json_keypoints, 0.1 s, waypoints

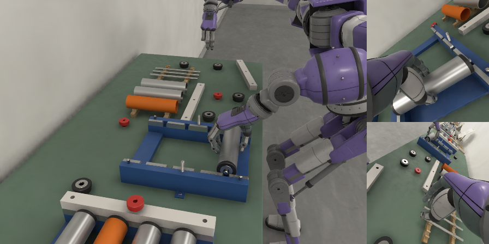R 462 -175 942, 0 -1 -100, 0 100 -1, 18, tips 15 30 125, 24 64 126, 6 63 125, -10 40 66. L 317 479 869, 0 -3 -100, -100 3 0, 42, tips 15 -17 125, 21 -74 125, 4 -74 125, -12 -74 122. Base. Camera 299 1169 1345, 18 -84 -51, -98 -21 1
{"right": {"points": [462.3, -173.5, 1062.0, 462.0, -194.2, 942.2, 462.1, -155.9, 941.7], "thumb": [15.2, 30.2, 124.5], "index": [23.8, 63.8, 125.9], "middle": [6.0, 63.2, 125.4], "ring": [-9.8, 40.2, 65.9]}, "left": {"points": [316.2, 481.9, 988.8, 285.7, 479.5, 868.7, 347.4, 477.9, 869.0], "thumb": [14.7, -17.4, 124.6], "index": [20.9, -74.0, 125.4], "middle": [3.9, -74.0, 125.0], "ring": [-12.5, -74.1, 121.6]}, "base": [0.0, 0.0, 0.000]}

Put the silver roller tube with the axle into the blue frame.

{"right": {"points": [461.5, -173.3, 1063.0, 461.2, -194.2, 943.2, 461.2, -155.4, 942.7], "thumb": [15.2, 30.3, 124.5], "middle": [6.0, 63.9, 126.1], "ring": [-9.8, 40.2, 66.0]}, "left": {"points": [316.0, 481.6, 982.2, 292.9, 479.5, 862.2, 340.1, 478.3, 862.4], "thumb": [15.8, -40.9, 118.7], "index": [20.7, -61.7, 122.5], "middle": [4.2, -66.1, 122.6], "ring": [-12.3, -70.6, 120.6]}, "base": [0.5, 0.7, 0.000]}
